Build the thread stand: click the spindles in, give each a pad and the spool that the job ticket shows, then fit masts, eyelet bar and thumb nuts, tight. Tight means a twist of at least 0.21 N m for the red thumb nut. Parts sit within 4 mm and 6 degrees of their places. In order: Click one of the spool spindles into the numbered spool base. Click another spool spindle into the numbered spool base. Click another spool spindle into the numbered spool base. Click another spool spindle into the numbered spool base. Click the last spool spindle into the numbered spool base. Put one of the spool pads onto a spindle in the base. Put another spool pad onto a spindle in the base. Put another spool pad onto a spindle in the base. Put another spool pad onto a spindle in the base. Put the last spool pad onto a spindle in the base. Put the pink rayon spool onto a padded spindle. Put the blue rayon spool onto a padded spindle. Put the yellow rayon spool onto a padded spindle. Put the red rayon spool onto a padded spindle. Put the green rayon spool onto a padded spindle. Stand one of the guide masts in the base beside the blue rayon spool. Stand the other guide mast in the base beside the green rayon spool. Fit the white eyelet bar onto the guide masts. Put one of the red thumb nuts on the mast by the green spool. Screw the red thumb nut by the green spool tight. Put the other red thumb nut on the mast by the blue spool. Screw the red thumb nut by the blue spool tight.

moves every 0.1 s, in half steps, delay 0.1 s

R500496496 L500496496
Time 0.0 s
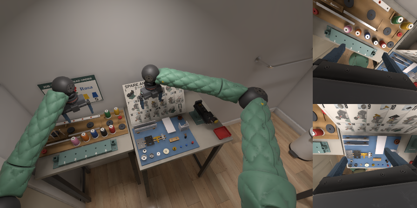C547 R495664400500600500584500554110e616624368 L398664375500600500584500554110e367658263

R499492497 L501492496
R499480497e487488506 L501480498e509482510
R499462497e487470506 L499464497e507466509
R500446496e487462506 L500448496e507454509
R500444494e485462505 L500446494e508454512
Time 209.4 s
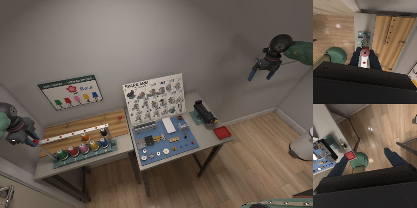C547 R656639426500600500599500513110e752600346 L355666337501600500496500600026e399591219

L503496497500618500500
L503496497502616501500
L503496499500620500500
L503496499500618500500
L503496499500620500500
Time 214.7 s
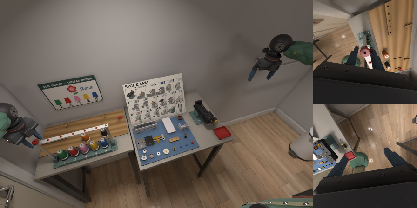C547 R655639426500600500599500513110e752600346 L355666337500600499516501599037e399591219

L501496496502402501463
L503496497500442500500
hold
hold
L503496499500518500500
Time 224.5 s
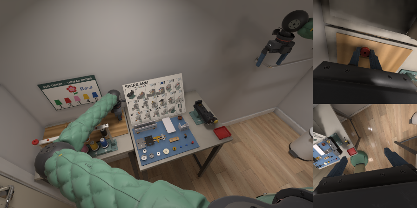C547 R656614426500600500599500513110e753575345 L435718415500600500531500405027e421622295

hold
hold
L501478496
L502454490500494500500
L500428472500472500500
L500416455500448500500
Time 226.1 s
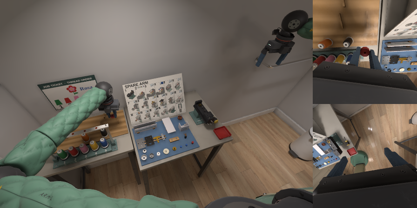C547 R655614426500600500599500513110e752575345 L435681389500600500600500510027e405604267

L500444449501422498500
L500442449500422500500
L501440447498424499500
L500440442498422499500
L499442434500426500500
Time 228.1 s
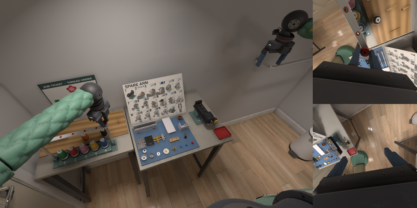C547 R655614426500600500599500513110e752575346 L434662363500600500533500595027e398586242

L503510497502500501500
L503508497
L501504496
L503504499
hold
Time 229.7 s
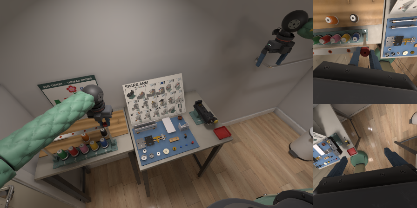C547 R655614426500600500599500513110e752575346 L434665363500600500600500492027e398586243

L503498499500614500500
L503498499500614500500
L503498499500614500500
L503498497500614500500
L503498497500612500500e502506518
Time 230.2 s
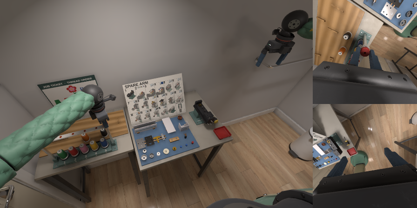C547 R655614426500600500599500513110e752575346 L434665363500600500537499407027e398587243

L503498499500614500500
L501500498500616500500
L503500499500616500500
L503500499500614500500
L503500499500614500500
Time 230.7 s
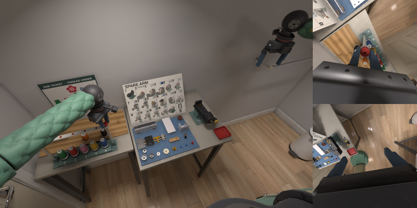C547 R656614426500600500599500513110e752575346 L434665363500600500441499419027e398586244

L503500499500616500500
L503500497500616500500
L503500497500606500510
L503500497500570500500
L503500497500528500500
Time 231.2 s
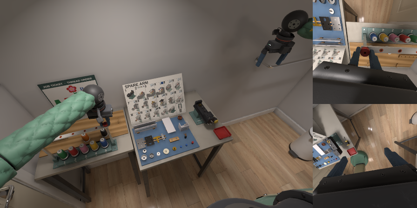C547 R655614426500600500599500513110e752575346 L434665363499600500400499496027e398586244

hold
hold
hold
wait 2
L500496500
hold
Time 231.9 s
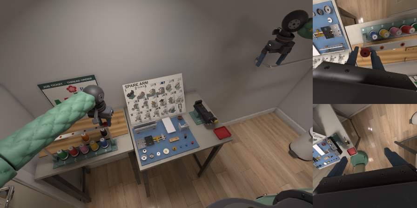C547 R656614426500600500599500513110e752575345 L434666363499600500400499508037e398586243

hold
hold
L503496497500454500500
L503496497500408500500e501504515
L503496497500384500500
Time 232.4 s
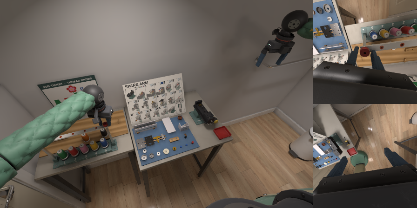C547 R655614426500600500599500513110e752575346 L434666363500600500401499488037e398586244

L503494499500382500500
L503496497500382500500
L501494496502380501500
L501494496502382501500
L503496497500382500500
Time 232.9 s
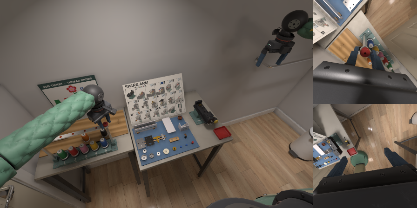C547 R655614426500600500599500513110e752575346 L434666363500600500451500413037e398586243

L503498499500384500500
L503496499500382500500
L503496499500382500500
L503496497500382500500
L501496496500384500500
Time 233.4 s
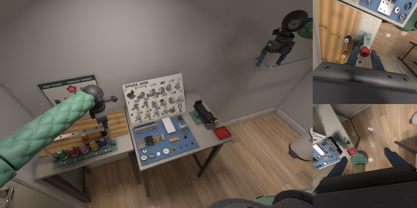C547 R655614426500600500599500513110e752575346 L434665363500600500551500414037e398587243

L501496496500382500500e501506513
L503496499500380500500
L503496499500382500500
L503498497500384500500
L501496498500382500500
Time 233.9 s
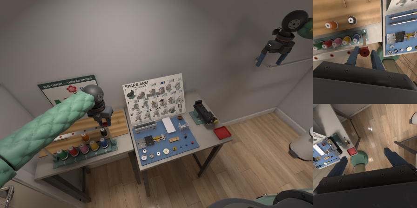C547 R655614426500600500599500513110e752575346 L434665363500600500600500500037e398586243

L501496498500382500500
L503496497500382500500
L503496497500382500500
L503496499500384500500
L503498499500382500500e502508518
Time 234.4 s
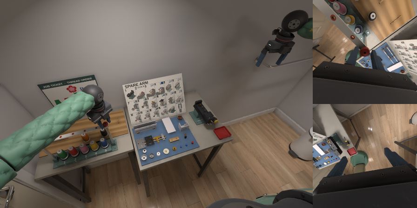C547 R655614426500600500599500513110e752575346 L434665363500600500541500591037e398587243

L503498497500382500500
L501494498500382500500
L501496496500382500500
L503496497500382500463
L503496497500416500500
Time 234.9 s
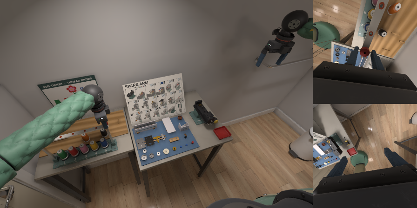C547 R656614426500600500599500513110e752575346 L434665363500600500450500587037e398587243

L503496499500458500500
hold
hold
L501498498499534502500
L501498498499578502500
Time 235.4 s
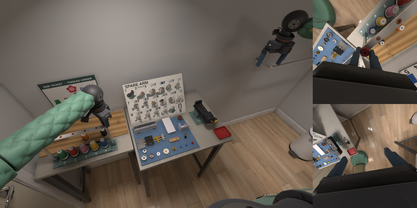C547 R655614426500600500599500513110e752575346 L434665363501600500422501562027e398587243

L503498499502610501500
L503498497502618501500
L503498497500618500500
L503498499500618500500
L503498499500620500500e502506518
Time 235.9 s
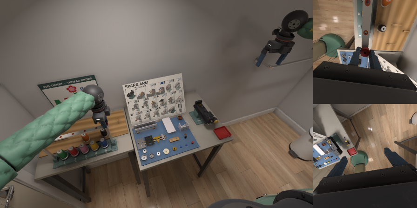C547 R655614426500600500599500513110e752575346 L434665363500600500507500600027e398588243

L503498499500618500500
L503498499500620500500
L503498497500616500500
L503498497501618498500
L503498497501620498500
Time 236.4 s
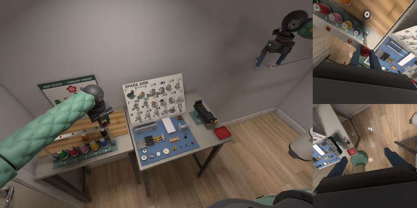C547 R655614426500600500599500513110e752575346 L434665363499600500589501545027e398587243

L503498499500620500500
L503498499500618500500
L503498499500620500500
L503498497500618500500
L503498497500616500500e501502515
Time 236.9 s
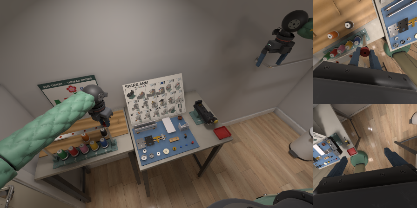C547 R655614426500600500599500513110e752575346 L434666363500600500588500453027e398587243

L503498497501618498500
L503498499501620498500
L501498498500618500500
L501498498500616500500
L503498497500616500500
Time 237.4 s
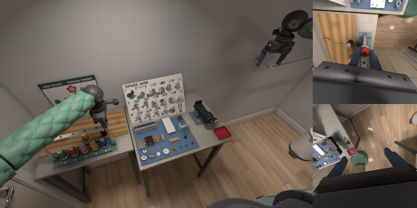C547 R656614426500600500599500513110e752575346 L434666363500600500504500400027e398586243

L503498497502618501500
L503498499502620501500
L501498498500618500500
L503498499500618500500
L503498499500616500500
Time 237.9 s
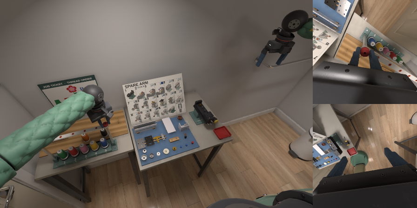C547 R656614426500600500599500513110e752575346 L434666363500600500411500455027e398586244

L503498499500598500510
L503498499501556498500
hold
hold
hold
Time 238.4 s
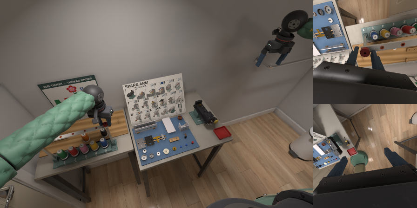C547 R655614426500600500599500513110e752575346 L434666363500600500400501508037e398586244

hold
L501496496499454502500
L501496496499408502500e501502515
L501496496502384501500
L501494498502382501500
L503496497500382500500
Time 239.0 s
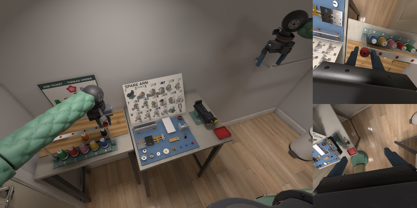C547 R655614426500600500599500513110e752575346 L434666363500600500409500458037e398585243

L503496497500382500500
L503496497499380502500
L503496499499384502500
L503496499500384500500
L501496498500380500500
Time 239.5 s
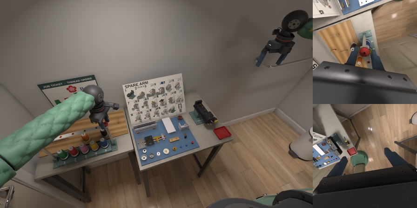C547 R655614426500600500599500513110e752575346 L434666363500600500490500401037e398586243

L501496496500382500500
L503496497500380500500
L503496497500382500500
L503496499500380500500
L503496499500384500500
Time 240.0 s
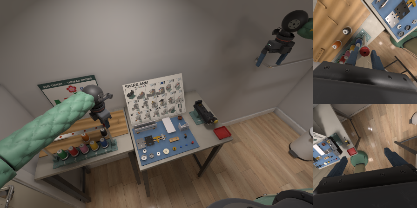C547 R655614426500600500599500513110e752575346 L434666363500600500582500443037e398587243

L503498499500382500500e502506518
L503496499500384500500
L501494498500382500500
L501496496500382500500
L501498496500384500500
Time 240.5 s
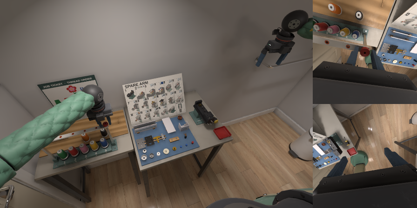C547 R655614426500600500599500513110e752575346 L434665363501600500591499541037e398586243

L503496497500380500500
L503496499500382500500
L503496499500384500500
L503498499500382500500
L503496499499382502500
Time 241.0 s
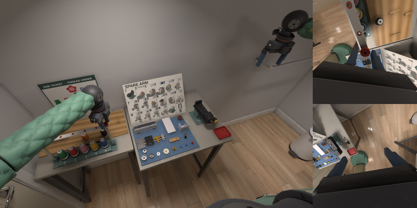C547 R655614426500600500599500513110e752575346 L434666363501600500511500599037e398587243

L503496497499384502500
L501496496500382500463e501508513
L501496496502416501500
L501496498500458500500
hold
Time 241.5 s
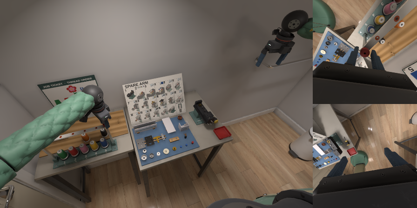C547 R655614426500600500599500513110e752575346 L434666363500600500424500565032e398587243

L503496499500502500500
L503496497500534500500
L503496497500578500500
L503496497500608500500
L503496497500618500500
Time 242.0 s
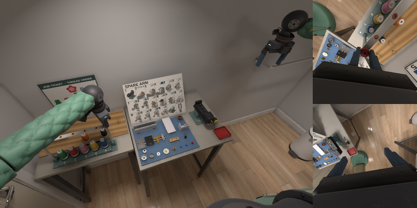C547 R655614426500600500599500513110e752575346 L434666363500600500439500579026e398587243

L503498497500618500500
L503498499500620500500
L503498499500618500500
L503498497500618500500
L503498497500618500500e502506518
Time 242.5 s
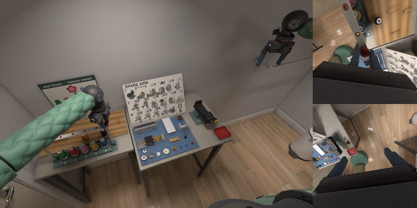C547 R656614426500600500599500513110e752575346 L434666363500600500538500593026e398587243

L503498497498618499500
L503498497498620499500
L503498497500618500500
L501498498500618500500
L501498498500616500500
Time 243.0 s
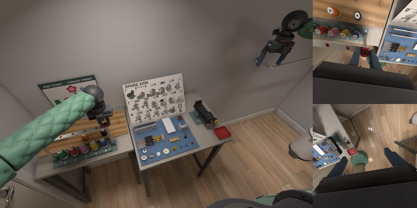C547 R655614426500600500599500513110e752575346 L434666363500600500599500514026e398586243

L503498499500618500500
L503498497500620500500
L503498497500618500500
L501498496500620500500e501506513
L501498498498616499500
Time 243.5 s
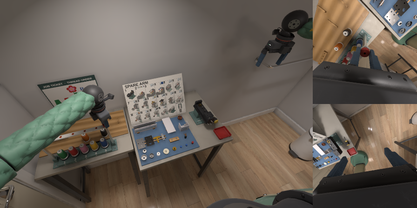C547 R655614426500600500599500513110e752575346 L434666363499600500554500416026e398586243

L501498498498620499500
L503498497500620500500
L503498497500618500500
L501498496500616500500
L501498498498618499500
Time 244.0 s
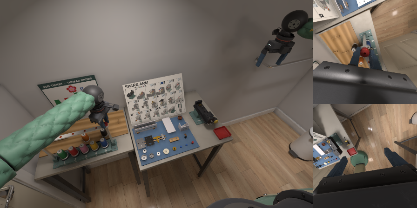C547 R655614426500600500599500513110e752575346 L434666363499600500454500411026e398586243

L503498499498618499500
L503498499500620500500e502508518
L503498497500618500500
L503498497500596500511
L503498497500552500500
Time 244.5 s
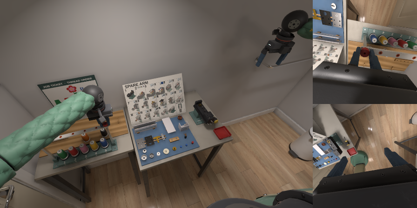C547 R655614426500600500599500513110e752575346 L434666363500600500401500485026e398586243

hold
L503496499500502500500
hold
hold
hold
L501496496500454500500
